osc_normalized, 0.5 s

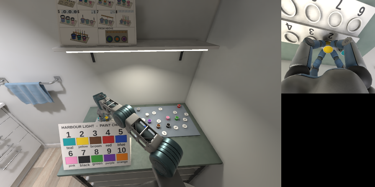R 629 458 864, 16 5 -98, 46 88 12, 28, tips 0 -23 157, 23 0 157, 0 24 157, -23 0 157. Base. Camera 27 161 1566, 81 -1 -59, -2 -100 0

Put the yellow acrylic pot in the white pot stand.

[-0.002, 0.000, 0.003, 0.000, 0.000, 0.000, 0.41, 0.000, -0.070, 0.003, 0.072, 0.000, 0.005, 0.000, 0.074, 0.006, -0.074, 0.000, 0.007, 0.000, 0.000, 0.000]
